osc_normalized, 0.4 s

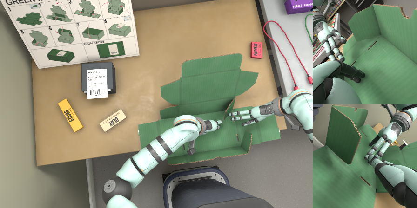R 443 -179 841, 0 6 -100, 9 99 6, 24, tips 47 87 62, 22 121 81, 4 127 87. L 421 -2 833, 1 -2 -100, -13 99 -2, 81, tips 13 6 103, 18 -89 104, 3 -90 105. Base. Camera 354 203 1810, 20 -3 -98, -15 -99 0

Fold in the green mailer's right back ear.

[-0.176, -0.331, 0.069, 0.042, -0.003, -0.071, 0.38, 0.000, 0.000, 0.000, 0.000, 0.000, 0.000, 0.002, 0.004, -0.007, 0.002, 0.003, -0.001, 0.000, 0.000, 0.000, -1.00, 0.000, 0.000, 0.000, 0.000, 0.000, 0.000, 0.000, 0.000, 0.000, 0.000, 0.000, 0.000]
